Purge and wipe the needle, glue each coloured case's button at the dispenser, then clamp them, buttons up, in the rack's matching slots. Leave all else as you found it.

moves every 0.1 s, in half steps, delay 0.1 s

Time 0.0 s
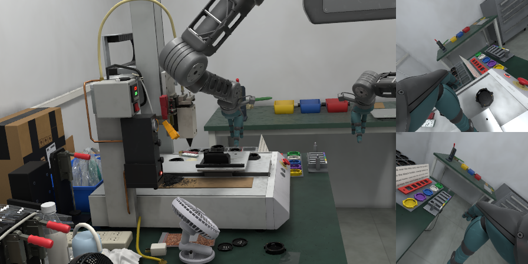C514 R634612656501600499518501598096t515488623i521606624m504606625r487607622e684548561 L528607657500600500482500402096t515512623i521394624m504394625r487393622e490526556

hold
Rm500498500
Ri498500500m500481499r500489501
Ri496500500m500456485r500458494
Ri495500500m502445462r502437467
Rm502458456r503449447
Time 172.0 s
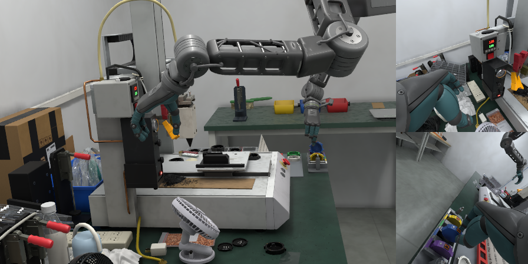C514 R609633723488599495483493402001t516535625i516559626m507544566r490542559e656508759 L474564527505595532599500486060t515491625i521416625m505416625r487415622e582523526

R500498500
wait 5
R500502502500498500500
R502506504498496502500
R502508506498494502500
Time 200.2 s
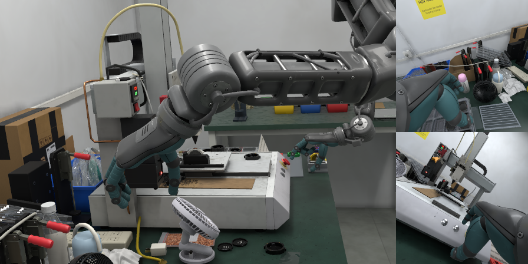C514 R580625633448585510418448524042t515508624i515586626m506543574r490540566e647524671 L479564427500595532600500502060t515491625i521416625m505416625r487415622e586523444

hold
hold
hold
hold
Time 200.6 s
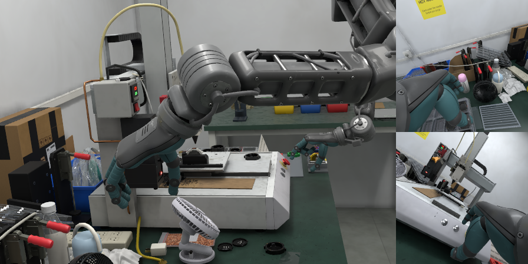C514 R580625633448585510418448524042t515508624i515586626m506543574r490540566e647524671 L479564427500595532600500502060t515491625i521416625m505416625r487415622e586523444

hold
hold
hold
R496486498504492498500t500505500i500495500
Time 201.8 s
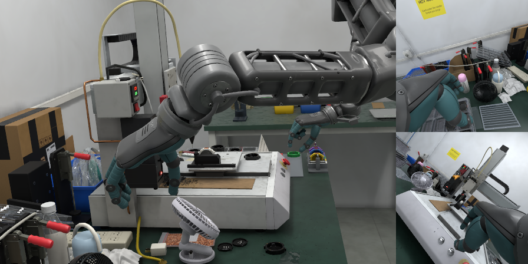C514 R573607629453588502414454479016t515524624i515567626m506543574r490540566e648507683 L479564427500595533600500502060t515491625i521416625m505416625r487415622e586523444

R444464485512464496500t501506499i501495498m500500499r500500499e474476518
R432470483512464496500t500502500i500502500m500500501r500500501
R422476481512464494500
R418478481512464494500
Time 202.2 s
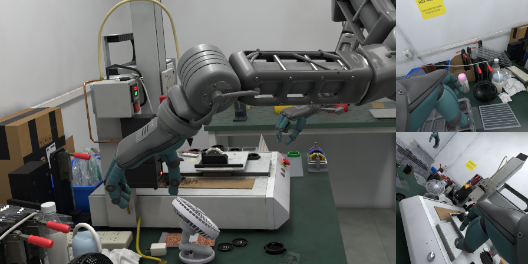C514 R559601626456590499421461453011t515528624i516565625m506543574r490540566e642504686 L479564427500595532600500502060t515491625i521416625m505416625r487415622e586523444

R418480481514464494500
R416478481514464494500
R416478479512464494500
R416478481512464494500
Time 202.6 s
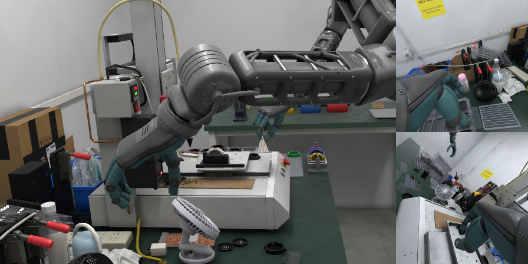C514 R542597621461592497434470431012t515528624i516566625m506543574r490540566e627503688 L479564427500595532600500502060t515491625i521416625m505416625r487415622e586523444

R418480483514462494500
R418484485514464494500
R420490489514464492500
R422496489514464492500
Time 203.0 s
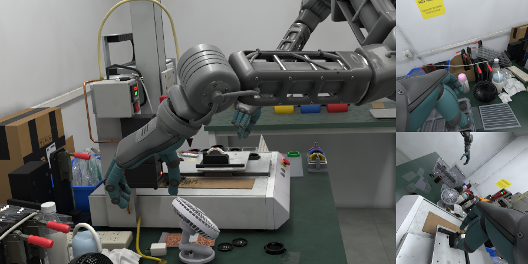C514 R526594618466594496453479414012t515528624i516566625m506543574r490540566e602494687 L479564427500595532600500502060t515491625i521416625m505416625r487415622e586523444

R422500493514464494500
R426508495514464494500e428506459
R430512497514466494500
R446512497510474494500
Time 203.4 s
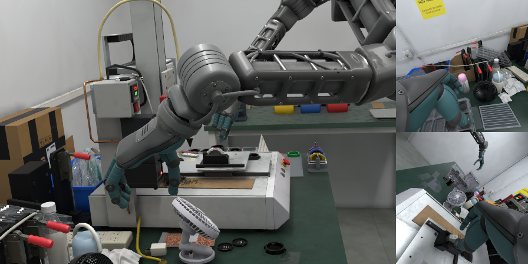C514 R510595617471596497476490403012t515528624i516566625m506543574r490540566e586494679 L479564427500595532600500502060t515491625i521416625m505416625r487415622e586522444

R462508496506482496500
R482506500
R494502500502496500500
hold
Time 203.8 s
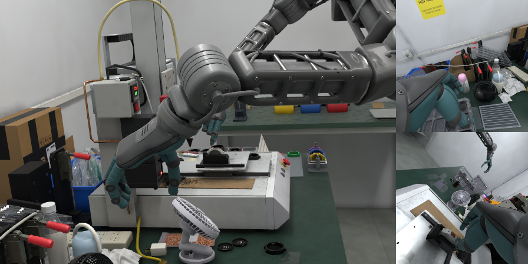C514 R505596617474596497484493402012t515528624i516566625m506543574r490540566e581495675 L479564427500595532600500502060t515491625i521416625m505416625r487415622e586523444

hold
hold
R498508500
R494516500
R494524500
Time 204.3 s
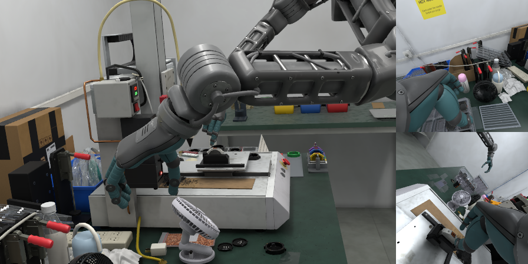C514 R505597617473596498484493401012t515528624i516566625m506543574r490540566e581496674 L479564427500595533600500502060t515491625i521416625m505416625r487415622e586523444

R496526500
R498522500
R500516500
R500508500
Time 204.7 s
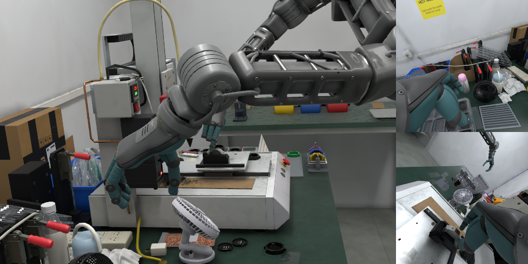C514 R504601617474596498484493401012t515528624i516566625m506543574r490540566e580500672 L479564427500595532600500502060t515491625i521416625m505416625r487415622e586523444

hold
hold
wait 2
Rt500503500i500496500
hold
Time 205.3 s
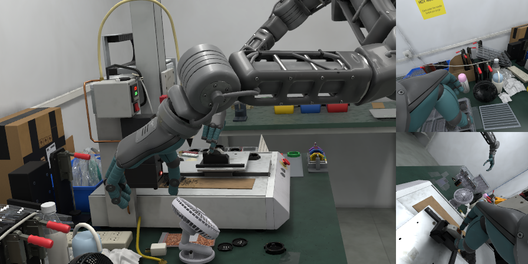C514 R504602617473596498484493401012t515528624i516566625m506543574r490540566e580500672 L479564427500595532600500502060t515491625i521416625m505416625r487415622e586523444

Rt500503500i500496500
Rt500503500i500496500
Rt500503500i500496500
Ri500495500
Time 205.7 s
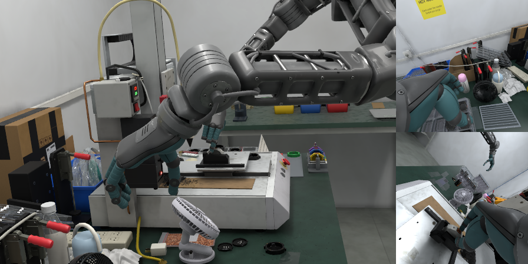C514 R504602617473596498484493401005t515532624i516560625m506543574r490540566e580500672 L479564427500595532600500502060t515491625i521416625m505416625r487415622e586523444

Rt500503500i501495500
Rt500499500i500499500
Rt500504499i501496498m500500499r500500499
Rt500505499i500495498m500500497r500500497
